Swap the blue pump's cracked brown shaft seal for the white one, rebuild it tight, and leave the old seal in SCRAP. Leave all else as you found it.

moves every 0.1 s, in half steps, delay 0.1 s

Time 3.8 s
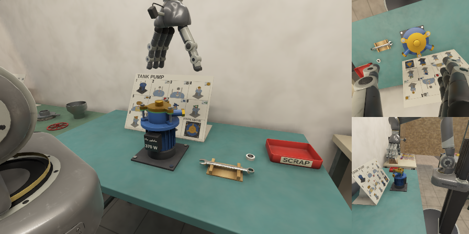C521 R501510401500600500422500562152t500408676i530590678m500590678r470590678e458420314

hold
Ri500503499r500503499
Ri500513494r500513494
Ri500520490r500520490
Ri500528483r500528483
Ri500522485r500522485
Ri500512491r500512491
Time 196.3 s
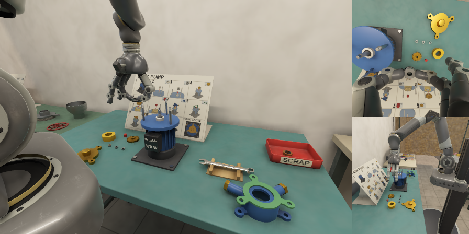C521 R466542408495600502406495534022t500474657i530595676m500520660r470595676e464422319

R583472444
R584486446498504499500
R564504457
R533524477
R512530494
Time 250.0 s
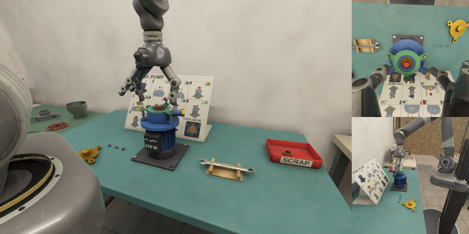C521 R483536395499600502408499539097t500438676i530624657m500558678r470625656e461420311

R396484491t500507500m500489497
R390500489497498500500t500505500m500488492
R388508490t500505500m500488487
R389520491t500509493m500488485
R394530491t500511488m500489490
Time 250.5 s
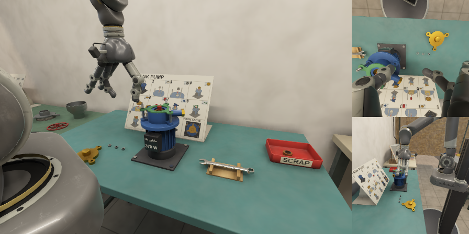C521 R454534392500600501407500538066t500449676i530624657m500539668r470625656e449417305

R399542490t500512484m500496494
R402552490499498502500t500512487m500498498
R411564491t500509492m500497500e529512557
R420578493t500506496m500497500
R433590495t500500504m500497499r500499501
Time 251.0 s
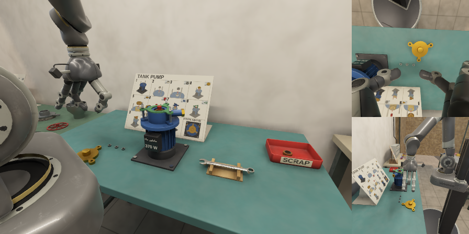C521 R425551389501600500407501537038t500468657i530624657m500530660r470625656e454420318

R447596495502498501500t500500504i500497502m500488495r500495505
R463602496t500498500i500500499m500499500r500500501
R478600497t500500498
R491580499500498503500t500504497i500502498m500503501
R500556500t500502499i500502499m500503501
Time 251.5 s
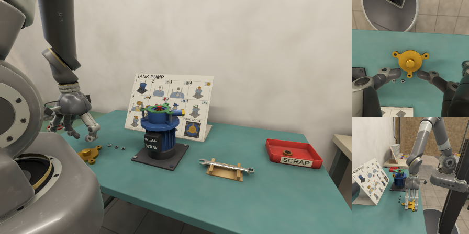C521 R415578388500600499407500536036t500468658i530624657m500527659r470623658e455431342

R503528500i500501500
R500508500
hold
hold
R503500500
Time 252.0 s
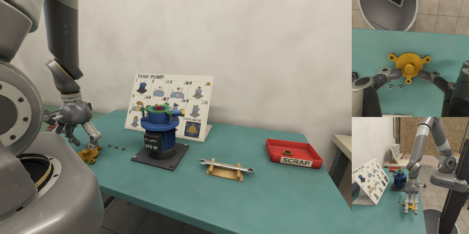C521 R415581388500600500407500536036t500469657i530625657m500528660r470623658e455433345

hold
hold
hold
R503510502
R505520503500502500500
R502526504
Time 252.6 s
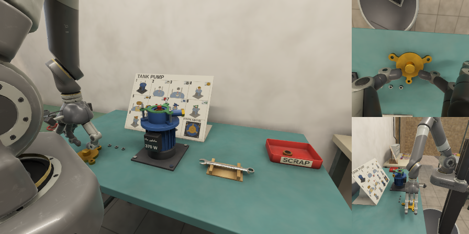C521 R415582389500600500407500536036t500469657i530625657m500528660r470623658e455433346

R500528500
R498524499
R500516500
hold
R500500500
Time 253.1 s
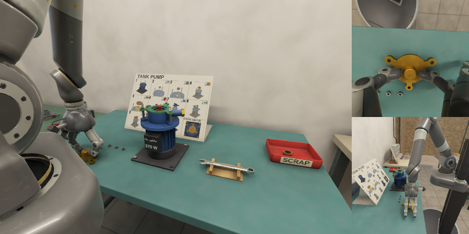C521 R416589389500600500407500537036t500469658i530625657m500528660r470623658e453437351

hold
hold
Rt500504500m500496500
Rt500505500m500495500
hold
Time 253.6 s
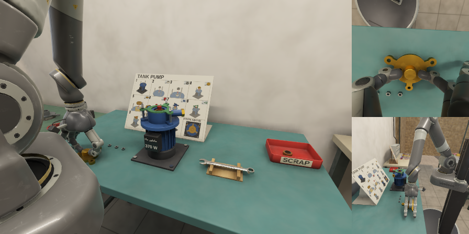C521 R416589389500600500407500537031t500471657i530625657m500526660r470623658e453437351

Rt500504500m500495500
Rm500495500
Rt500500499m500496498
Rt500506496i500497503m500487493r500498502
Rt500512493i500493506m500478487r500494505
Rt500514493i500491508m500476486r500491508
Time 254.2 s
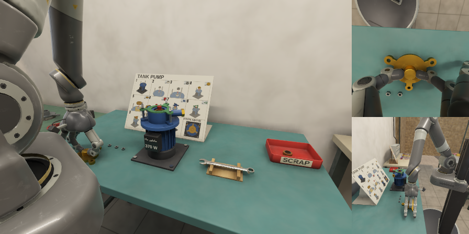C521 R416589389500600500407500537024t500474657i530623658m500521659r470622659e453437351

Rt500516493i500492506m500475486r500491507
Ri500492506r500492506
Ri500493505r500494504
Rr500497502
hold
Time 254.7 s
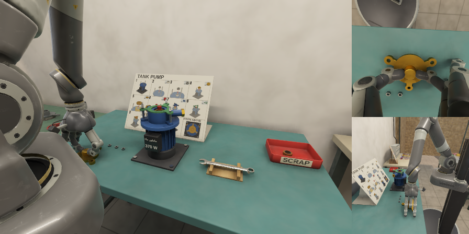C521 R416589389500600500407500537022t500475657i530607671m500521659r470607671e453437351

hold
R500484500
R501466498i500502499
R506438499
R514412500
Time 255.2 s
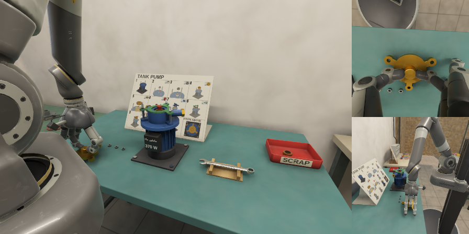C521 R416584389500600500407500537022t500475657i530607671m500521660r470605672e454435349

R528398502
R539396503
R554400503
R567406505
R576414507
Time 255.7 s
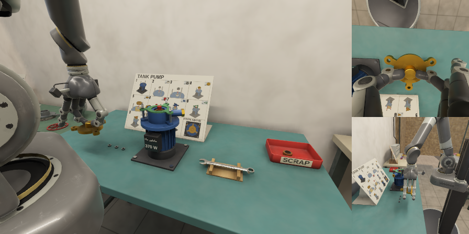C521 R429555390499600501407499537022t500475657i530608670m500521660r470605672e457421320

R585420508
R592430508
R597436507
R602444508500500500500
R604450509
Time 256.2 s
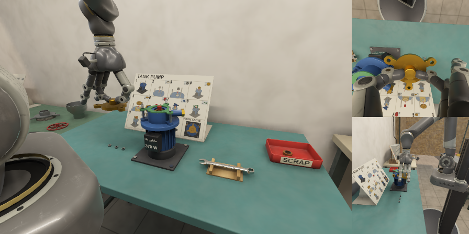C521 R451538392499600501407499536022t500476657i530608670m500521660r470605672e452418307

R607458507
R609466508
R609480508
R600496507
R565518504
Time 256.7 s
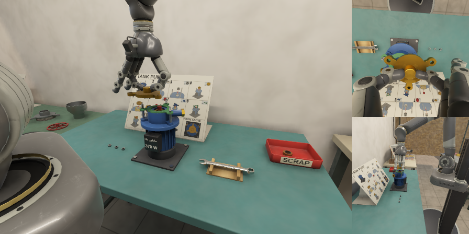C521 R484531394498600500407498536022t500476657i530608670m500521660r470605672e459419308

R528530502
R506520499
R500504500
hold
hold
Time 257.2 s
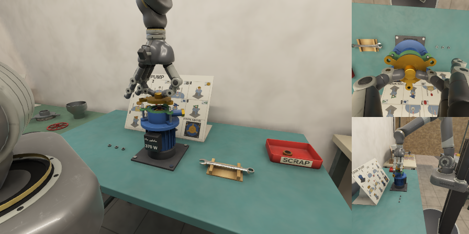C521 R487536394499600500407499537022t500475657i530608670m500521660r470605672e463420310

hold
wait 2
R500500497
R498504496
R500506497
R500506497
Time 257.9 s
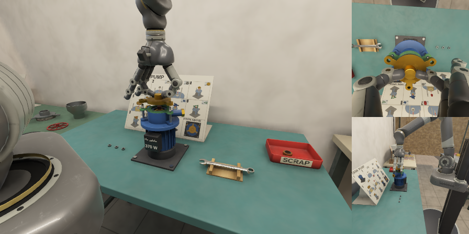C521 R487537394499600501407499537022t500475657i530608670m500521660r470605672e463420310

R500506497
R498504499
R500500500
hold
R500496500
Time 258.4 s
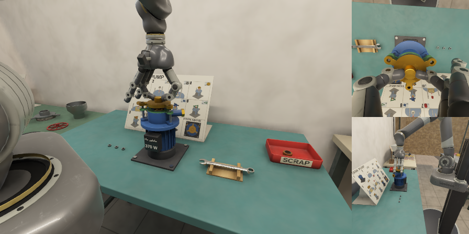C521 R487539394499600500407499537022t500475657i530608670m500521660r470605672e464420311

hold
hold
R500504500
R500510500
R500510500
R498508499
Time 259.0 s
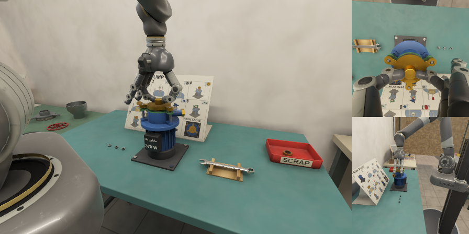C521 R487541394499600500407499537022t500475657i530608670m500521660r470605672e465420312

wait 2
R500496500
hold
R500500500t500511494m500480489r500502499
Rt500504498m500493497r500501500
Rt500499500m500500501
Rt500498500m500502500
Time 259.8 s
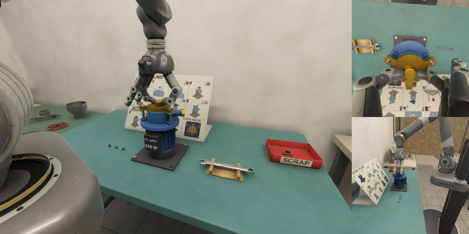C521 R487542394499600501407499537026t500474658i530608670m500523661r470605672e466421313

Rt500497500m500503500
Rt500497500m500503500
Rt500497500m500502500
Rt500498500i500502499m500502500r500503498
Rt500500501i500509494r500508494
Ri500511491r500514490
Rr500511492
Ri500506495r500509493
